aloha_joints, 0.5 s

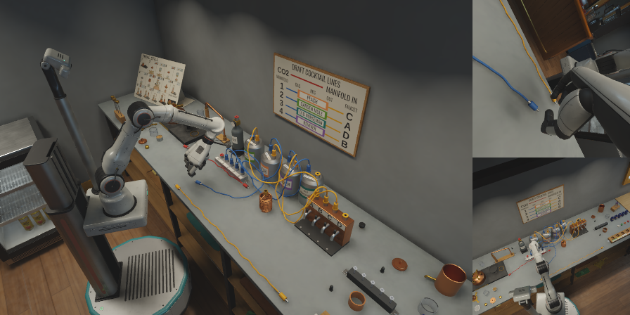R joints -19 32 91 -42 120 106, 471 149 884, -24 25 -94, -70 -71 -1, 18, tips 24 39 155, 24 94 157, 9 62 105, -14 57 94, -30 55 84. Torso joints 465. Base. Camera 492 -1254 2029, 12 78 -61, 98 -19 -6
[-0.338, 0.564, 1.596, -0.731, 2.100, 1.852, 0.13, 0.024, 0.039, 0.155, 0.024, 0.094, 0.157, 0.009, 0.062, 0.105, -0.014, 0.057, 0.094, -0.030, 0.055, 0.084, 0.465, 0.000, 0.000, 0.000]

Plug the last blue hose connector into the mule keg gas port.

[-0.303, 0.638, 1.562, -0.697, 2.119, 1.757, 0.13, 0.024, 0.039, 0.155, 0.025, 0.094, 0.157, 0.009, 0.062, 0.105, -0.014, 0.057, 0.094, -0.030, 0.055, 0.084, 0.465, 0.000, 0.000, 0.000]
